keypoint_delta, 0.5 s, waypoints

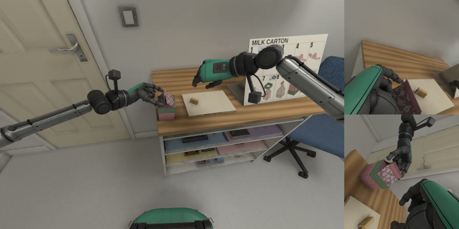R 117 288 410, -10 83 55, -99 -14 2, 20, tips 15 22 125, 15 71 125, 6 43 74, -10 40 66, -21 40 59. L -47 335 399, 90 43 4, 5 -2 -100, 53, tips 15 0 125, 15 -93 126, 7 -43 74, -10 -41 66, -21 -39 60. Base. Head -2 41. Camera 449, 0 74 67, 100 0 0

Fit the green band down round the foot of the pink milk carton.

R503515524462495509458497478t500499500i500501500m500500500r500500500l500500499 L500509496503499510500498501t500498499i500503499m500500499r500500500l500500500 B500500500 E499500
